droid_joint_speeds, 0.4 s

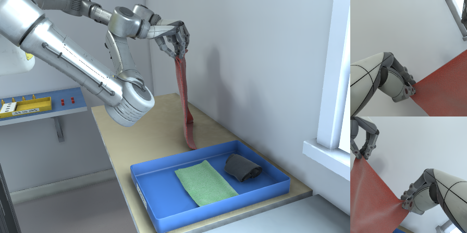R joints 42 12 -56 115 -19 -102 65, 610 19 372, 45 -3 -89, 89 -5 45, 0, tips 17 40 135, 28 54 136, 9 56 138, -11 51 132. L joints 60 70 -79 108 14 -17 73, 715 207 371, 37 -25 -89, -74 50 -45, 1, tips 16 -34 134, 25 -51 135, 5 -52 136, -11 -51 131. Torso joints 924. Base. Camera 198 -1016 571, 32 87 -37, 93 -37 -6

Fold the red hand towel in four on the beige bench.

[-0.20, -0.13, -0.18, -0.02, -0.02, -0.08, 0.11, 1.00, 0.000, 0.000, 0.000, 0.000, 0.000, 0.000, 0.000, 0.000, 0.000, 0.000, 0.000, 0.000, -0.15, 0.11, -0.15, 0.12, -0.14, -0.01, 0.07, 1.00, 0.000, 0.000, 0.000, 0.000, 0.000, 0.000, 0.000, 0.000, 0.000, 0.000, 0.000, 0.000, 0.002, 0.000, 0.000, 0.000]
